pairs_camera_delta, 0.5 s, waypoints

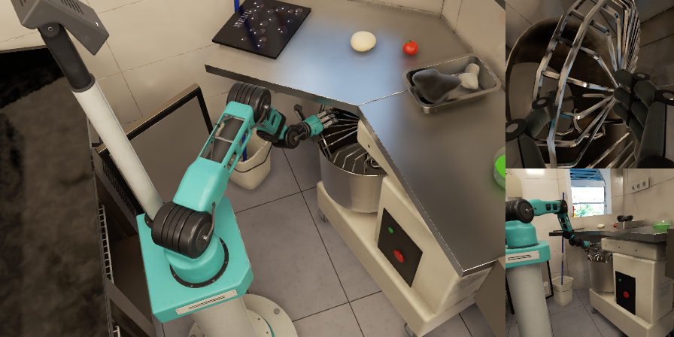R 265 -169 1722, 70 -31 64, 51 -42 -75, 51, tips 0 -36 122, 19 30 123, 0 30 123, -19 30 123. Camera 2077, -14 -58 -80

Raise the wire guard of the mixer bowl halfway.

position x=-8 y=-2 z=-11 rotation rx=+0.6 ry=-0.5 rz=-0.4 grip=-23 thumb thumb_x=+0 thumb_y=+19 thumb_z=-3 index index_x=+0 index_y=+0 index_z=+0 middle middle_x=+0 middle_y=+0 middle_z=+0 ring ring_x=+0 ring_y=+0 ring_z=+0
